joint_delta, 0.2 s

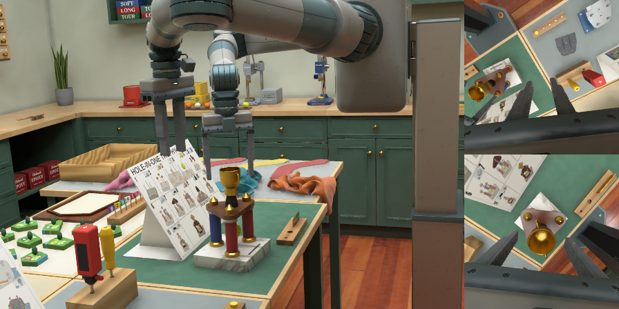R joints 88 -2 -105 108 -97 77 -7, 413 127 248, 1 0 -100, -88 -48 0, 104. L joints 119 66 -123 128 96 -79 -143, 461 361 369, 0 0 -100, 36 93 0, 39. Torso joints 874. Base. Camera -126 1547 642, 34 -91 -22, -94 -34 -6

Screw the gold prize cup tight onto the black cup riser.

R511497490497512487137500 B500500500
